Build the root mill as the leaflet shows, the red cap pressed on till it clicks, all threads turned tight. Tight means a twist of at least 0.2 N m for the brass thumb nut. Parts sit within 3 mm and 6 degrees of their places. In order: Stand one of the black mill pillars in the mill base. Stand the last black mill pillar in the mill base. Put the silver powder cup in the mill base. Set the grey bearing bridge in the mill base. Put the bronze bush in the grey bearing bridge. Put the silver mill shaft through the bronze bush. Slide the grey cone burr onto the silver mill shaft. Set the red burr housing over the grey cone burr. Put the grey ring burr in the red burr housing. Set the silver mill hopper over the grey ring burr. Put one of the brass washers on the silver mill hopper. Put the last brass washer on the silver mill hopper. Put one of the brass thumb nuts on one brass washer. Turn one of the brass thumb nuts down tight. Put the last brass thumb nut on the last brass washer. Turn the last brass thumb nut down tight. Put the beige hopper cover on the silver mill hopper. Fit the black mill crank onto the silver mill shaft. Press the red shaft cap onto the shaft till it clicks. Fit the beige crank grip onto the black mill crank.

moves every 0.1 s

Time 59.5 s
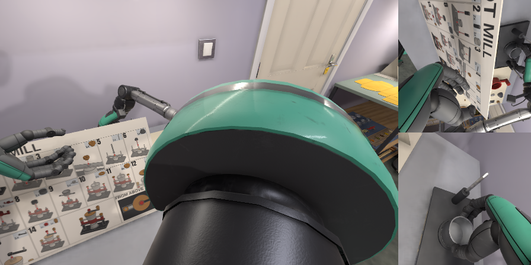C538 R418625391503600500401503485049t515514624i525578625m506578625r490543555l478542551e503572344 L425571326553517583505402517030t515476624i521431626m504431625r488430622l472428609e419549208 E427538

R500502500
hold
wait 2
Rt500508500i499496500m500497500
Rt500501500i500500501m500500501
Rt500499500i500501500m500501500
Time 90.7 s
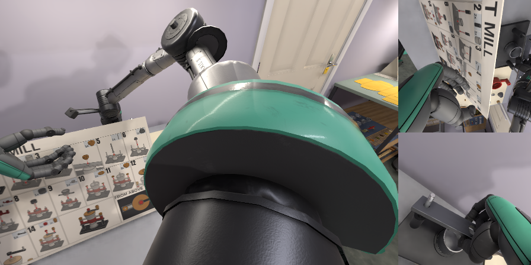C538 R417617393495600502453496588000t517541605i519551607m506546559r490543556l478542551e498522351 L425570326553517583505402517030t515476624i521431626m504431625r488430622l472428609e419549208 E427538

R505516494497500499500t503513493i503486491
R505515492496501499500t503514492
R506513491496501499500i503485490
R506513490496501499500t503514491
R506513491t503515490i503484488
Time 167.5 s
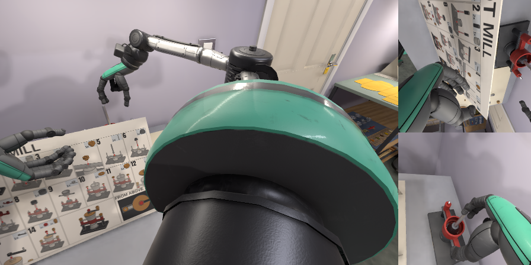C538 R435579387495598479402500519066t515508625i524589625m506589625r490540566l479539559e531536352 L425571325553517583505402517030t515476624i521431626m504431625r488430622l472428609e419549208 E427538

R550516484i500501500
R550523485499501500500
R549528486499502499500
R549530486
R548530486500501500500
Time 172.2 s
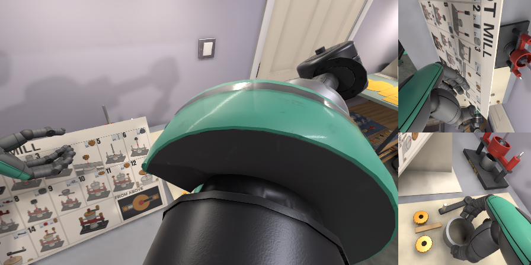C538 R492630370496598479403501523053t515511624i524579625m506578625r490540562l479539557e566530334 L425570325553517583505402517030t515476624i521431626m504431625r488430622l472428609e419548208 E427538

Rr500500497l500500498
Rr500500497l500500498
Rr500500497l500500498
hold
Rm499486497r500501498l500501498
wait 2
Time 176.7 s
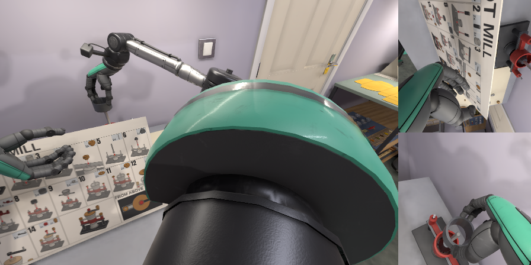C538 R418581392491598480411501545052t515511624i524578625m506578626r490542556l478542551e518550353 L425570325553517583505402517030t515476624i521431626m504431625r488430622l472428609e419548208 E427538

R500530500
R500531499
R500529499
R501524500
R501517500
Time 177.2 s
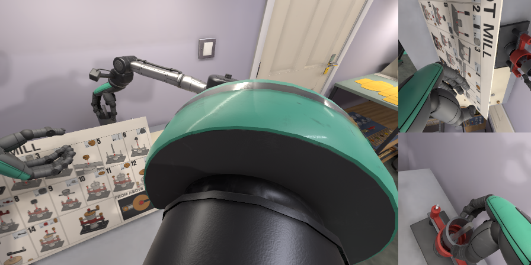C538 R418596392491598480411501545052t515511624i524578625m506578626r490542556l478542551e519553352 L425570325553517583505402517030t515476624i521431626m504431625r488430622l472428609e419548208 E427538

R501508500
hold
R500498499
hold
hold
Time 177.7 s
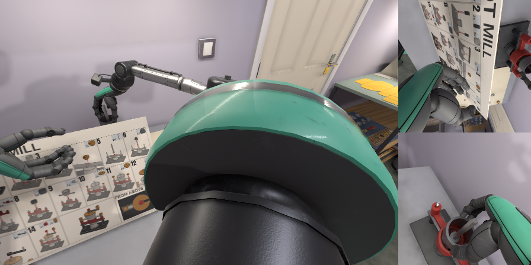C538 R418599392491598480411501545052t515511624i524578625m506578626r490542556l478542551e519553352 L425570325553517583505402517030t515476624i521431626m504431625r488430622l472428609e419548208 E427538

R500500500
R500501499
R501503499501500500500
R501504499
R501504499
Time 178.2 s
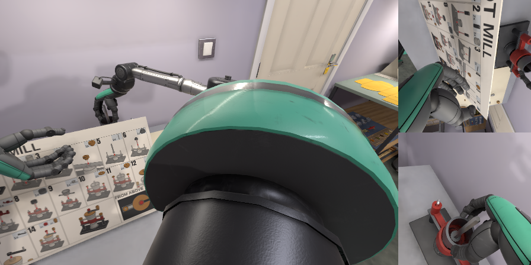C538 R418601391491598481411501545052t515511624i524578625m506578626r490542556l478542551e520554352 L425570325553517583505402517030t515476624i521431626m504431625r488430622l472428609e419548208 E427538

R500504499
R500504499
R500505500
R501505500
R500505499
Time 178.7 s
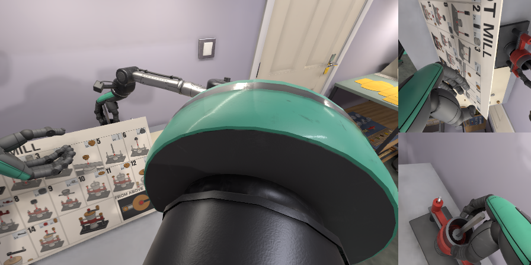C538 R418604391491598481411501545052t515511624i524578625m506578626r490542556l478542551e519555352 L425570325553517583505402517030t515476624i521431626m504431625r488430622l472428609e419548208 E427538

R500503499
R500503500
R501503500
R501503500
hold
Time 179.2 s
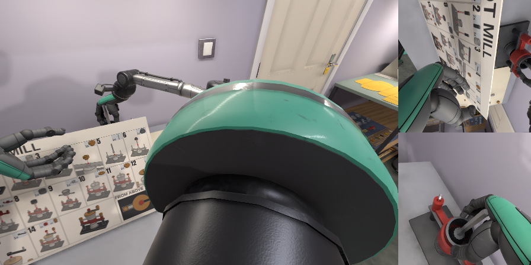C538 R418606391491598481411500545052t515511624i524578625m506577625r490542556l478542551e519555352 L425570325553517583505402517030t515476624i521431626m504431625r488430622l472428609e419548208 E427538

hold
R500500499t502521497i498489498m500490497r500501500
Rt500507500i499496500m500496500
Rt500499500i500501500m500501500r500499500
Rt500499500m500502500r500499500
Rt500499500i501502500m500503500
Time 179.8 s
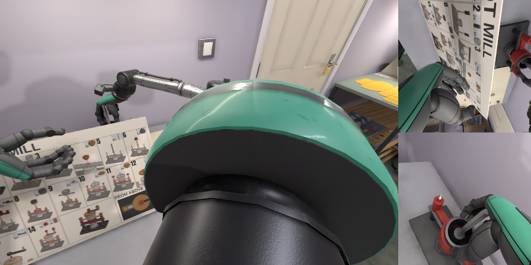C538 R418606391491598481411500546056t515508624i524579625m506579625r490541556l478542551e519555352 L425570325553517583505402517030t515476624i521431626m504431625r488430622l472428609e419548208 E427538

Rt500499500i500503500m500503500
Rt500496500i500506500m500507500r500500501l500499501
Rt500492500i500511500m500513500r500499502l500498504
Rt500488500i500514500m500515500r500499506l500499503
Rt500486499i500513500m500516500r500499504l501498503
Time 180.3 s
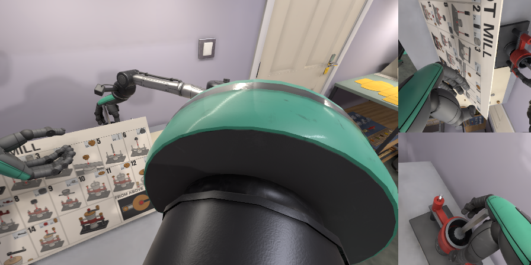C538 R418606391491598481411501545078t515500625i524592626m506593626r490540559l478540554e519555352 L425570325553517583505402517030t515476624i521431626m504431625r488430622l472428609e419549208 E427538

Rt500488498i500512499m500514499r500500503l501498503
Rm500509500r500500502l501499503
Ri500505499m500504500r500500502
Rr500500502
Rr500500502l500500501
Rr500500502l500500501
Rr500500502
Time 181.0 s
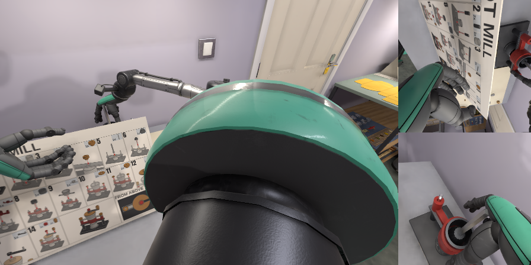C538 R418606391491598481411501545096t515488623i524605624m506606625r490540566l478538559e519555352 L425570325553517583505402517030t515476624i521431626m504431625r488430622l472428609e419548208 E427538

Rl500501501
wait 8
R500499500
R500493500
R500486500
R500475500
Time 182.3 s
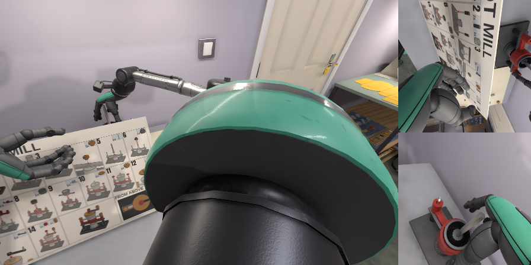C538 R418602391491598481411501546096t515488623i524605624m506606625r490540566l478539560e520555352 L425570325553517583505402517030t515476624i521431626m504431625r488430622l472428609e419548208 E427538

R500467499
R500462499
R500462500
R502463501
R505466501
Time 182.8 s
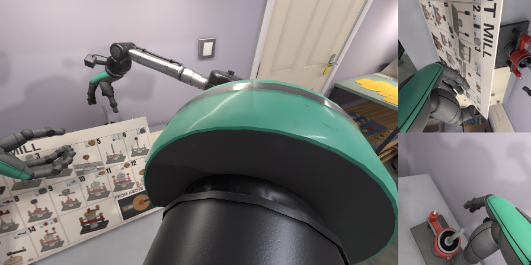C538 R418584392491598481411500546096t515488623i524605624m506606625r490540566l478539560e519550353 L425570326553517583505402517030t515476624i521431626m504431625r488430622l472428609e419548208 E427538

R515472502500504500500
R526478504501508500500
R536487505501513499500
R540496505501517498500e541437491
R542503505502519498500e535436485
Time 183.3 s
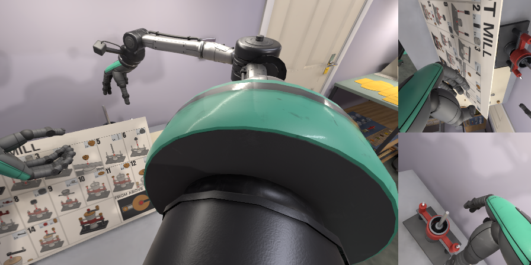C538 R434577394489598486422501563096t515488623i524605624m506606625r490540566l478539560e534531352 L425570325553517583505402517030t515476624i521431626m504431625r488430622l472428609e419549208 E427538

R543507506502519498500
R543511506501519498500
R543512507501519498500
R542513507501519498500
R542513506501518498500
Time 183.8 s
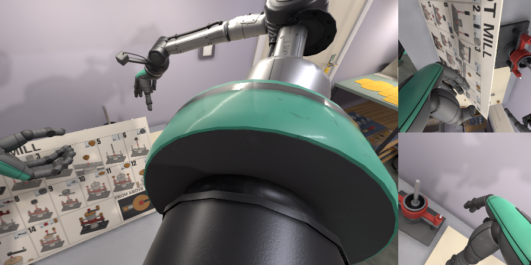C538 R456583398488599492448500585096t515488623i524605624m506606625r490540566l478539560e545509342 L425570325553517583505402517030t515476624i521431626m504431625r488430622l472428609e419549208 E427538

R541514506501518498500
R541514506501519497500
R541515506501519497500
R541514506501519497500
R541514506501519497500
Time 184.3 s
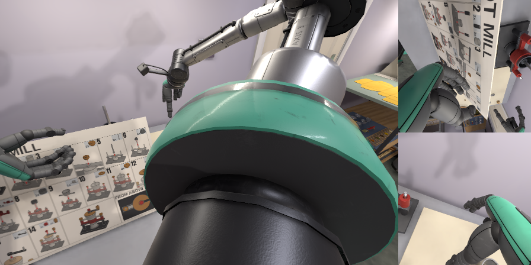C538 R477590401490599498479500598096t515488623i524605624m506606625r490540566l478539560e548500336 L425570326553517583505402517030t515476624i521431626m504431625r488430622l472428609e419549208 E427538

R541514506501519497500
R541514505500519497500
R541514506500519497500
R540515506500519497500
R540517506500519497500
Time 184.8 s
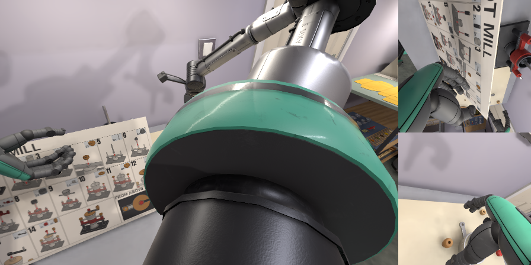C538 R498598404494600501513500599096t515488623i524605624m506606625r490540566l478539560e550499334 L425570326553517583505402517030t515476624i521431626m504431625r488430622l472428609e419549208 E427538

R539518506500519497500
R538520506499519497500
R537521505499519497500
R537523506499519497500
R533526505500514498500
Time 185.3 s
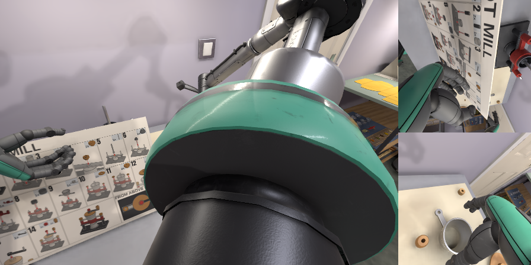C538 R518610407499600500545500590096t515488623i524605624m506606625r490540566l478539560e549502337 L425570326553517583505402517030t515476624i521431626m504431625r488430622l472428609e419549208 E427538

R528528504500510498500
R518524502
R508518501
R502509500
hold
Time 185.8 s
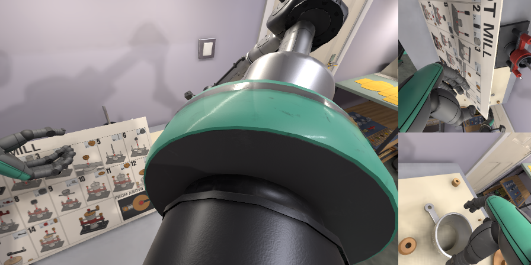C538 R524619408500600500550500587096t515488623i524605624m506606625r490540566l478539560e548508340 L425570325553517583505402517030t515476624i521431626m504431625r488430622l472428609e419549208 E427538

hold
hold
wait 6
R500502500
R500505500
R500510499
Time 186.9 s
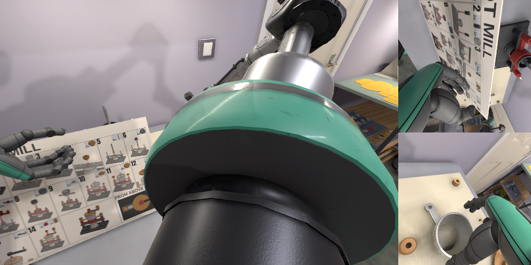C538 R524620408500600500550500587096t515488623i524605624m506606625r490540566l478539560e547508341 L425570326553517583505402517030t515476624i521431626m504431625r488430622l472428609e419549208 E427538

R500513499
R500512499
R500508500
hold
hold
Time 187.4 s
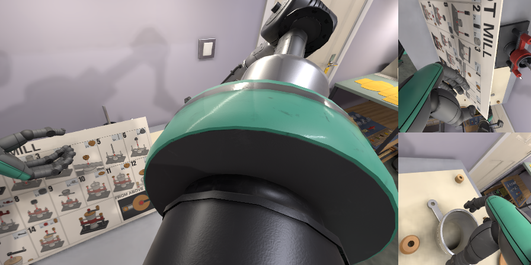C538 R524625408500600500550500587096t515488623i524605624m506606625r490540566l478539560e546512343 L425570326553517583505402517030t515476624i521431626m504431625r488430622l472428609e419549208 E427538

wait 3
Rt500509502i500494501m500497500
Rt500511502i500492501m500495500
Ri500493500m500495500
Rt500501500i500495500m500495500
Ri500500501m500495500
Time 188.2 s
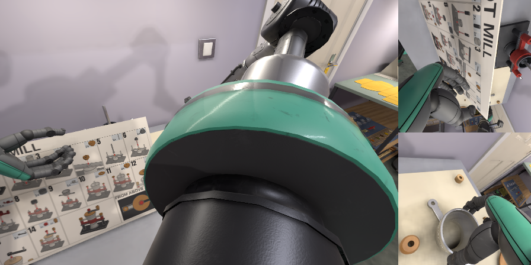C538 R524625408500600500550500587089t515495624i524598625m506600625r490540566l478539560e546512343 L425570326553517583505402517030t515476624i521431626m504431625r488430622l472428609e419549208 E427538

Rm500495500
Rm500495500
Rt500510501i499496500m500497500r500500499
Rt501522502i499490501m500492500r500500497l501500498
Rt501533500i499485501m500486499
Rt501534500i499484502m500484500r500500497l501500497
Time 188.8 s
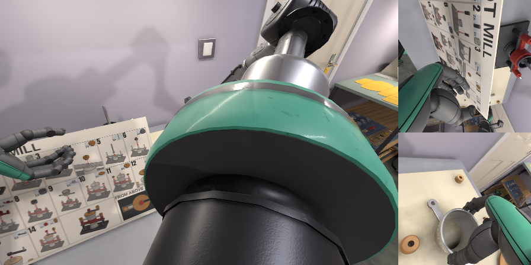C538 R524625408500600500550500587085t515497624i524597626m506597625r490540564l479539558e546512343 L425570326553517583505402517030t515476624i521431626m504431625r488430622l472428609e419549208 E427538

Rt501534499i499483501m500483499r500500497
Rr500500497l501500498
Rr500500497l500500498
Rr500500497l500500498
hold
Rr500501498l500501498
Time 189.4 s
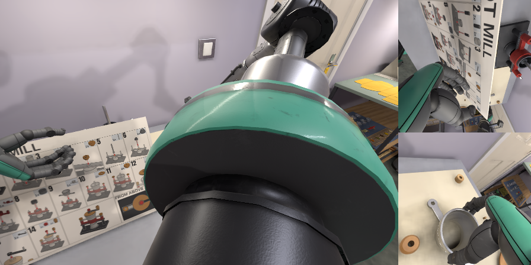C538 R524625408500600500550500587084t515498624i524596626m506597625r490540558l479540553e546512343 L425570326553517583505402517030t515476624i521431626m504431625r488430622l472428609e419549208 E427538

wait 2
Rt502533499r500501499l500501498
hold
R500497500500499500500
R500493500r499501499
R500489499
R500487499
